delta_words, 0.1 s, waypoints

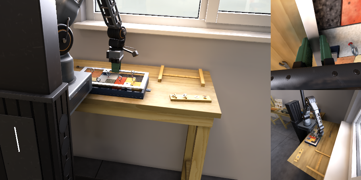R -81 439 1221, -1 100 -4, -17 -4 -99, 19. Base. Camera 497, 2 41 91, 100 -4 0

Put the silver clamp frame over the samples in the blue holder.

R down 1 tipaway 0 close 18 B500500500
